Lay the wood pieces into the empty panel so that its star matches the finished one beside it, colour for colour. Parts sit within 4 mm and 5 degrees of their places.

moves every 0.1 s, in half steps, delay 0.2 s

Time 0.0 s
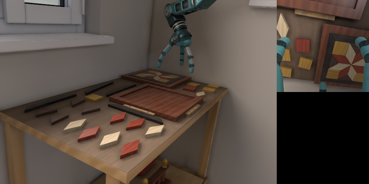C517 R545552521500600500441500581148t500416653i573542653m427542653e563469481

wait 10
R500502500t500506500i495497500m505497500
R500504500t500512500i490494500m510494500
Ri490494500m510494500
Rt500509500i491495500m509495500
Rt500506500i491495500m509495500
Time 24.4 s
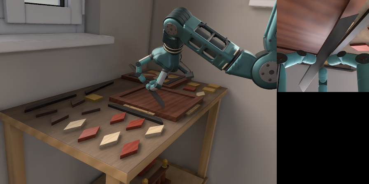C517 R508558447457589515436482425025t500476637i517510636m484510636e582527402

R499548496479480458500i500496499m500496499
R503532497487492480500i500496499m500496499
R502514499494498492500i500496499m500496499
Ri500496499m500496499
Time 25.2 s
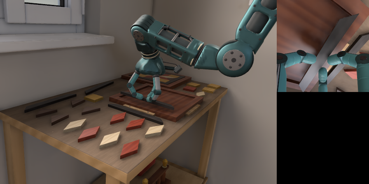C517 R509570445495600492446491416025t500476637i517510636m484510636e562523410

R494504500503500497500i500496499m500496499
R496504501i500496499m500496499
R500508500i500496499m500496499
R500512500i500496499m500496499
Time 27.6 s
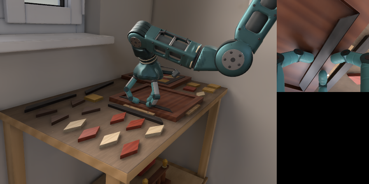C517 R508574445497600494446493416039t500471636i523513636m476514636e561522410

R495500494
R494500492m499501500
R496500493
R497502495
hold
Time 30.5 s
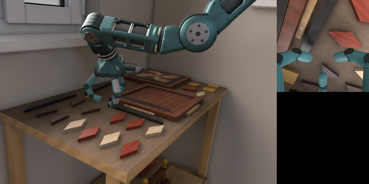C517 R478570433500600500445500417048t500467636i528516637m472516636e534508408

Rt500481509
Rt500487505
Rt500492504
Rt500495503
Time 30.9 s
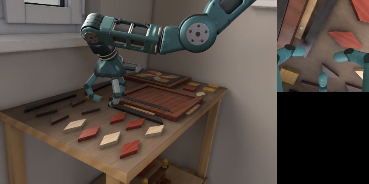C517 R478570433500600500445500417061t500449646i528516637m472516636e534509408

Rt500495503
Rt500494503
Rt500492503
Rt500493502
Rt500495501
hold
R500502500
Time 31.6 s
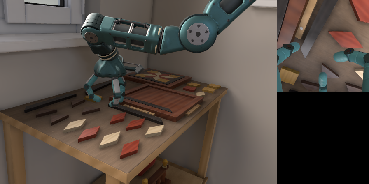C517 R478570433500600500445500417071t500434653i528516637m472516636e534509408

R500506500
R500510500501500498500
R500514500
R500516500
R500512500
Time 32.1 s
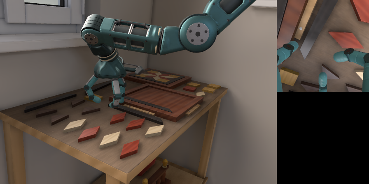C517 R478571433500600500445500417072t500433653i528516637m472516636e534508408

R500506500
R497502497
R492502491
R487500486
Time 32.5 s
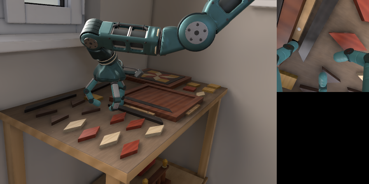C517 R478574433501600500445500417072t500433653i528516637m472516636e533508408

R487500482
R485498479
R487500480
R488500484
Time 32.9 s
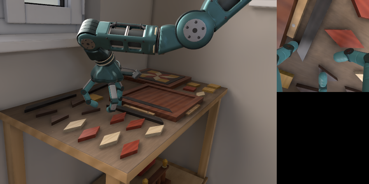C517 R476574430500600500445500417072t500433653i528516637m472516636e531506407

R491500487
R497498495
R500494500
R501484502
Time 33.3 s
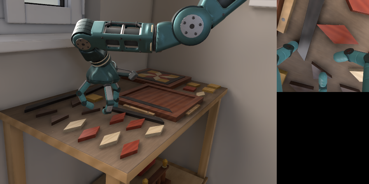C517 R474574426500600500445501417072t500433653i528516637m472516636e529504405

R501478502
R502484501
R502494501
hold
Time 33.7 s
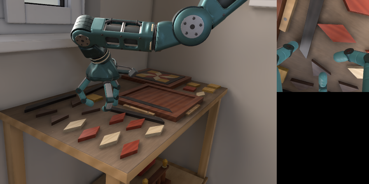C517 R474571426500600500445500417072t500433653i528516637m472516636e529505405

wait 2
Rt500514500
Rt500528500
Rt500527500
Rt500522500
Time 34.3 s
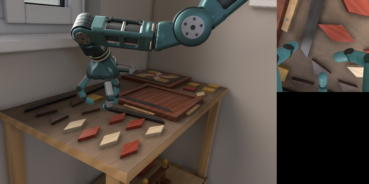C517 R474570427500600500445500417070t500435653i528516637m472516636e529505405

Rt500515499
hold
hold
Rt500503500
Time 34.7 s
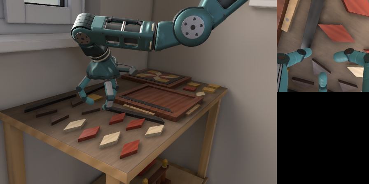C517 R474570427500600500445500417050t500466653i528516637m472516636e529505405

Rt500503499
hold
Rt500503498
Rt500503498
R500498500499500502500t500505493i489494500m511494500
R502490501502504513500t500500487i494497500m506497501
R504480499505508526500t500498488m504498500
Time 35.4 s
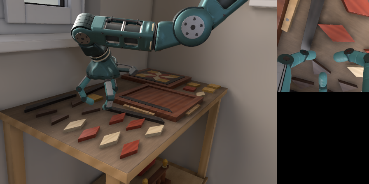C517 R474570427500600500445500417043t500475650i528516637m472516636e529505405

R511476499508514544500
R513478500510520557500t500498497
R517480499506530566500
R517480499500538571500
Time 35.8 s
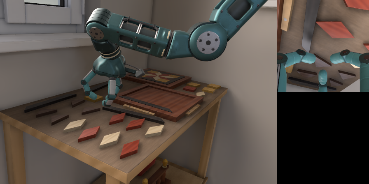C517 R474566427478597505440490421035t500474637i522513637m477513636e539513404

R518480501485550564500
R518480501470558552500
R518482503456564537500
R520486502448566527500
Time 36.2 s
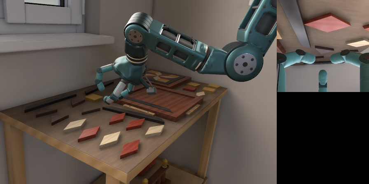C517 R477562427439578515431457442036t500474636i522513637m477513636e562523402

R520490504444566521500
R522492504441566518500
R522494504439566516500
R522498502441564516500
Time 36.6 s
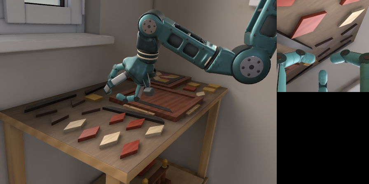C517 R481559427433572518427432498036t500474636i522513637m477513636e568525403

R520502502441564516500
R520504502441564516500
R520506502440566512500
R520508502440566505500
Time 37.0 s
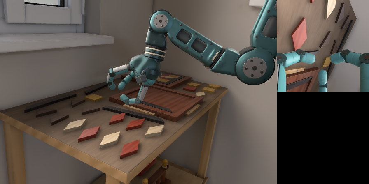C517 R485558428433572519448437558036t500474636i522513637m477513636e573525405

R518512501442566498500
R518514503443566488500
R515518504447564474500
R512520503453562461500
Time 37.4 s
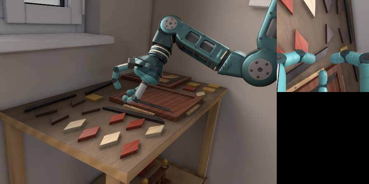C517 R490561428441579518487469594036t500474636i522513637m477513636e578526404

R507524504459556448500
R503526503465548436500
R503528503473536442500
R502532501485524460500
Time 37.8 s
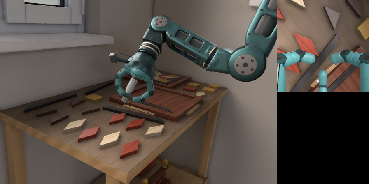C517 R493566429474596508524498597036t500474636i522513637m477513636e571525409

R504528499493514481500
R502514499498506493500
R502502501
hold
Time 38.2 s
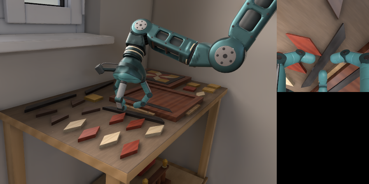C517 R494572429500600500539500592036t500474636i522513637m477513636e559521414

hold
R500500500
R504500501
R512498501
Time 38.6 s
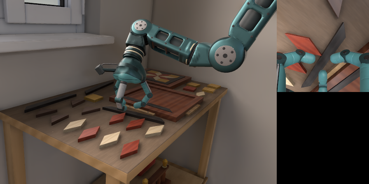C517 R494572429500600500539500592036t500474636i522513637m477513636e559521414

R520496504
R524496503
R524496505
R516502503
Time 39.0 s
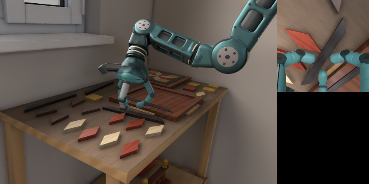C517 R497571429500600500539500592036t500474636i522513637m477513636e560522414

R508508500
R502512501
R500512500
R500516500
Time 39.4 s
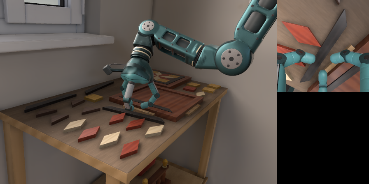C517 R500572430500600500539500592036t500474636i522513637m477513636e563522413

R500520500
R500520500
R500514500
R500508500
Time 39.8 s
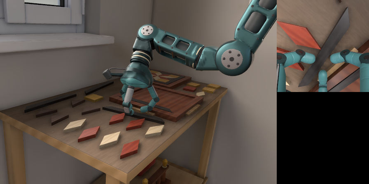C517 R500575430500600500539500592036t500474636i522513637m477513636e563523413

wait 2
Rt500501500i499500499
Rt500506500i494497500m505497500
Rt500511500i491495500m510495500
Rt500502499i497499499m502499499
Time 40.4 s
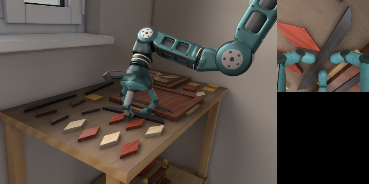C517 R500577430500600500539500592035t500474636i522513637m477513636e564523413

Rt500502497i496498496m503498497
Rt500503496i495497494m504498495
Rt500506497i494497496m505497497
Ri496497498
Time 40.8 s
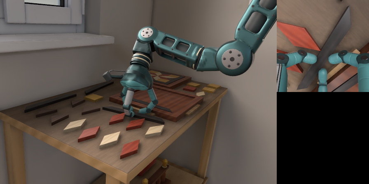C517 R500577430500600500539500592028t500477637i519511637m481511636e564523413

Rt500505498m504498499
hold
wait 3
R500498500
R500494500
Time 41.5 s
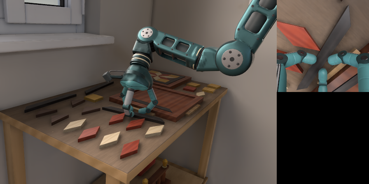C517 R500577430500600500539500592027t500477636i518510636m482511635e564523413

R499486502t500506497i497497498m502497498
R501474502500502500500i498497498m502497498
R502464523499524502500i498497499m502497499
R506462552501554502500i498497499m502497499
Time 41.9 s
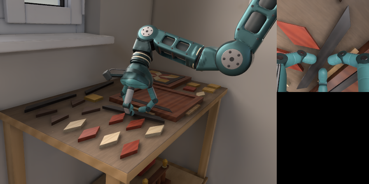C517 R500575430500600500539500592026t500476637i517510635m482510635e563523413

R507468575501578504500i498496499m501497499
R509478584501588504500i498496498m501497498
R508488586501592504500i498496498m501497498
R508492586501592504500i498496498m501497498
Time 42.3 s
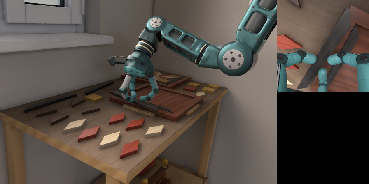C517 R500568441498600501572501569026t500476637i517510636m482510636e566523414

R508496588500592506500i498496498m501497498
R507500590500592506500i499496498m501497499
R507504590500592506500i499496498m501497499
R507508592500590506500i499496498m501497499
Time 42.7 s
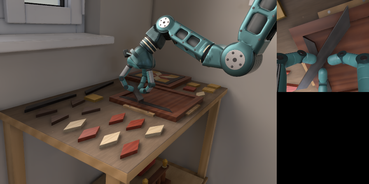C517 R502566459495600502599504510026t500476637i517510636m482510635e569523416

R507514577500576506500t500507496i499496498m500497499
R505520554501554504500i499496499m500497499
R502516528501530502500i499496499m500497499
R501508511i499496499m500497499
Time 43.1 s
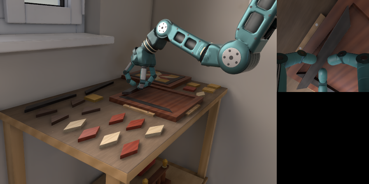C517 R503568476493600504588508453026t500476637i517510635m482510635e568523418

Ri499496499m500497499
R500500500i499496499m500497500
Ri499496499m500496500
R500502500i499496499m500496500
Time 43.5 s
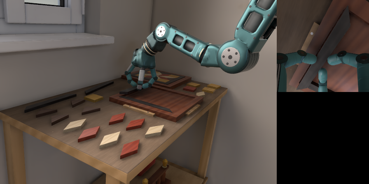C517 R503570479493600505584509446026t500476637i517510636m482510635e568522419

R500504500502502501500i499496499m500496499
R500508500i499496499m500496499
R500508500i499496498m500496498
R500508500i499496498m500496499
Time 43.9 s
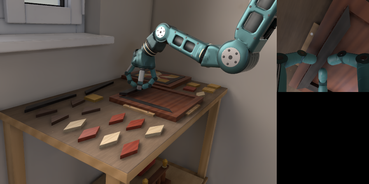C517 R503571479492600506583510445026t500476637i517510636m482510636e568523419

R500506500i499496498m500496499
R500504500i499496499m500496499
Ri499496499m500496499
Ri499496499m500496499
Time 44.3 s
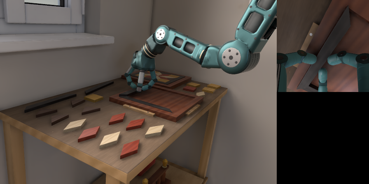C517 R503572479492600506583510445026t500476637i517510636m482510636e568523418

R502500499i499496498m500496499
R502502499i499496498m500496499
R502506499i499496498m500496499
R500508500i499496498m500496499
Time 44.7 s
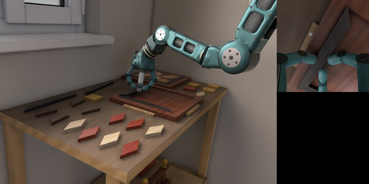C517 R504572479492600506583510445026t500476637i517510636m482510636e568523418

R500508500i499496498m500496499
Ri499496498m500496499
R500502500i499496498m500496499
Ri499496498m499496499
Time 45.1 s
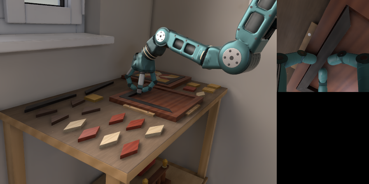C517 R504574479492600506583510445026t500476637i517510636m482510636e568523418

Ri499496498m499497499
Ri499496499m500497500
Rt500503498i500498500m500498500
Rt500499500i500500501m500500501
Ri501501500m499501500
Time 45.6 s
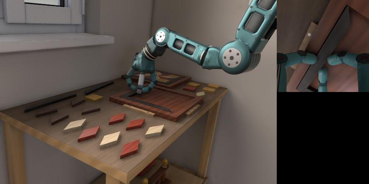C517 R504574479492600506583510445026t500476637i517510636m482510635e568523418

Rt500498500i502501500m498501500
Rt500497500i503502500m497502500
Rt500496500i504502500m496502500
Rt500494501i506503500m495503500
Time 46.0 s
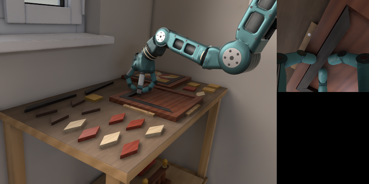C517 R504574479492600506583510445028t500476636i518510636m482511636e568523418

Rt500494500
Rt500496500
hold
R498500501t500502500
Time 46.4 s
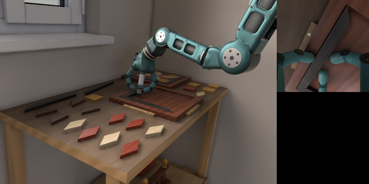C517 R504574479492600506583510445039t500470637i523513636m477513636e568523418

R495500503
R493500504m499501500
R494500505t500501500
R497500503
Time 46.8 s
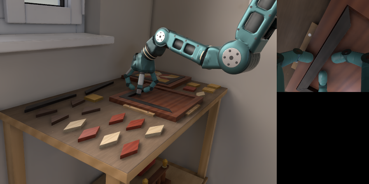C517 R503574479492600506583510445041t500470636i524514636m476514636e568523418

hold
R501496498
R503494497
R503494497
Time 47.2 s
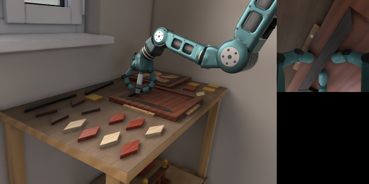C517 R502574480492600506583510445041t500471636i524514636m475514636e567522419

hold
hold
R499498502i501501500
R499494502t500495503i506503504m495503504
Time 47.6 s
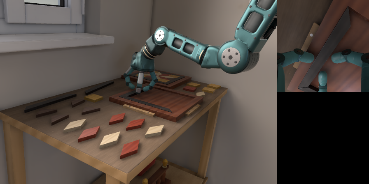C517 R503573479492600506583510445041t500471636i524514636m475515636e568523419

R500488500t500493505i507504506m493504506
R504482495t500494505
R504480487500498500500m497502503
R491478466501486498500
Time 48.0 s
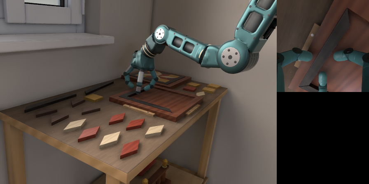C517 R503571479492599506583510445052t500466640i530517640m470517640e568522419

R468478447499472496500
R433486437500458494500
R401496440500448494500
R384506449498442493500t500499500
